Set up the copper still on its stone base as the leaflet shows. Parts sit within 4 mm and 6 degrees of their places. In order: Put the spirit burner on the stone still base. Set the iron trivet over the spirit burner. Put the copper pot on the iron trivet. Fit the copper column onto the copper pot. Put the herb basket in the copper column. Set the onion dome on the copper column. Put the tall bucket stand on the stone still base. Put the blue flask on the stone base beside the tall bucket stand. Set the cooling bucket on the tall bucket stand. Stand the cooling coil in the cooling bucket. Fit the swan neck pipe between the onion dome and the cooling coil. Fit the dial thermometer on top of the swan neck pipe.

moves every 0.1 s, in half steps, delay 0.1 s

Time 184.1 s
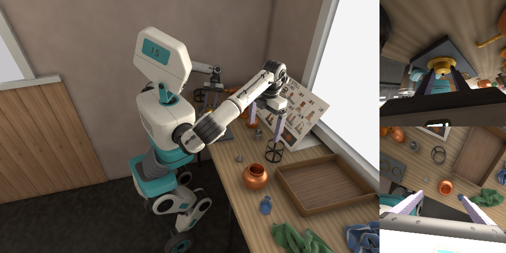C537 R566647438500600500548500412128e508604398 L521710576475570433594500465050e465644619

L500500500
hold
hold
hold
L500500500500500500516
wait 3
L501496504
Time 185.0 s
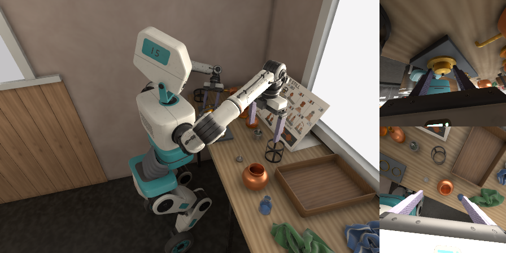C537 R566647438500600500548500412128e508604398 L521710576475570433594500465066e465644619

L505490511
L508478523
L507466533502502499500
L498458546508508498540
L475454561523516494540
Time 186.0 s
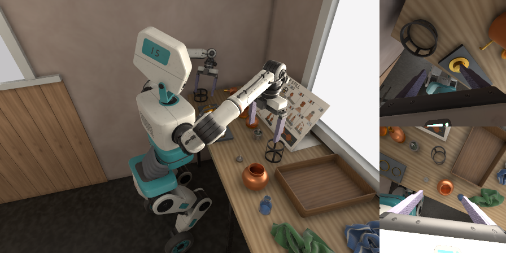C537 R566647438500600500548500412128e508604398 L512693603481594473592507461127e450627618

L485494570551458489500e442490507
L494506562549450489500e456502507
L497514550547448490500e472504505
L499518542543452491500e487508506
L500522531535462491500e495508505
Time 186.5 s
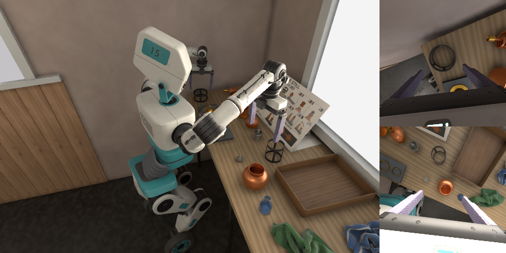C537 R566647438500600500548500412128e508604398 L509694619493599512600506508127e439627620

L500524523527474493500e501506502
L500520515515486496500e503508503
L500516508506494498500e502510506
L499508504502498499500e501506504
hold
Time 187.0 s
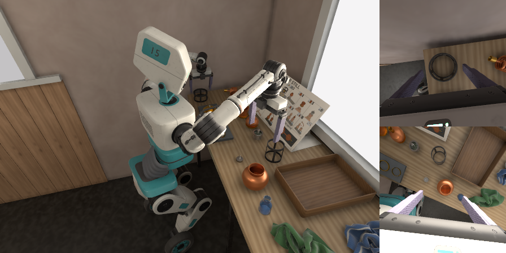C537 R566646438500600500548500412128e508604398 L509699623495597525598500521127e439629621

L499500498500500500500
hold
hold
L501512504
L500524506
L499538511e503522510
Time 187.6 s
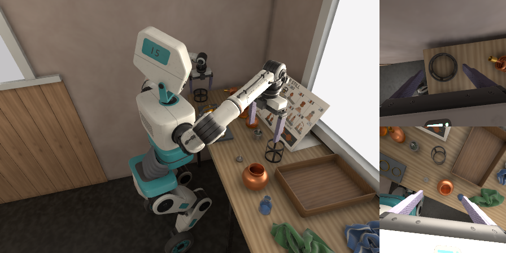C537 R566647438500600500548500412128e508604398 L509700623495597525598500521127e439630621

L499544511e502534514
L499536511
L498522507
hold
L500502500
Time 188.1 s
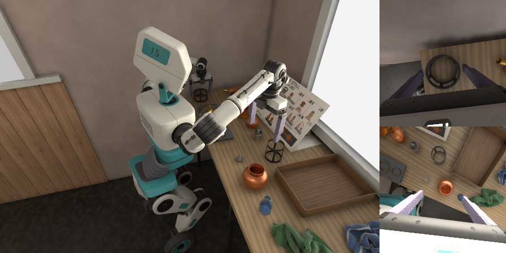C537 R566647438500600500548500412128e508604398 L509709625495597525598500521127e439635623

hold
L501500502500500500460
L501500502501500502460
L500500500501500502460
hold
L500500500500500500460
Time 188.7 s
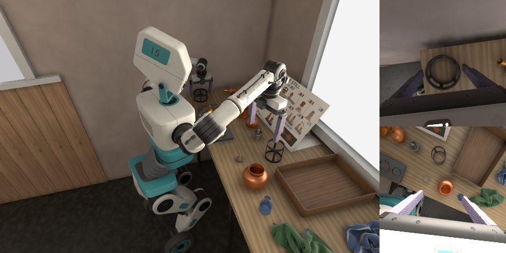C537 R566647438500600500548500412128e508604398 L509709625494597525598501521107e440635623

L500500500499500498490
L500500500499500498490
L500500500500500500490
hold
hold
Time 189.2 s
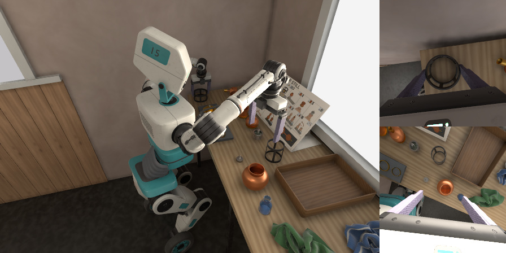C537 R566647438500600500548500412128e508604398 L509709625494597525598500521104e440635623

hold
hold
L500486500
L501470498
L503456489500504500500
L510450475496510501500
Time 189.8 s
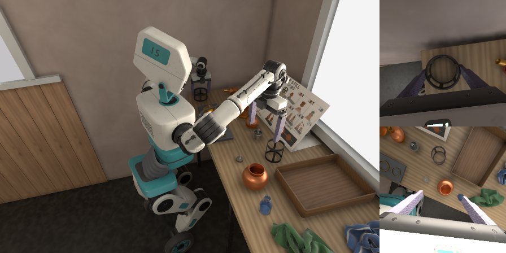C537 R566647438500600500548500412128e508604398 L509705625494597525598500521104e439634623

L518448443490522503500
L528448412484536502500
L533456392484544502500e536470480
L535466383485546500500e541470477
L534476379493550498500e543474476
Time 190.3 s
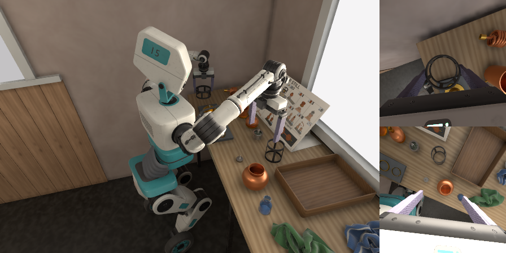C537 R566646438500600500548500412128e508604398 L516692604499599515600503492104e447627618

L532488386500552494500e543478476
L525504408508554492500e534482479
L516518436514552490500
L509534464513538493500
L503546487507520496500
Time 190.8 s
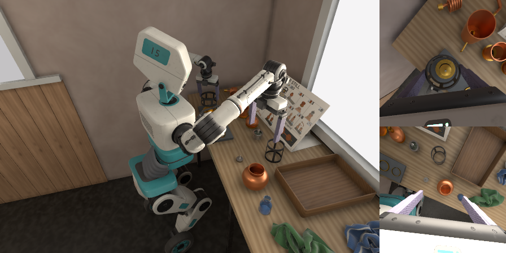C537 R566647438500600500548500412128e508604398 L523693580513597519584500446104e456623614

L501542498504508499500
L500530500
L500516500
hold
hold
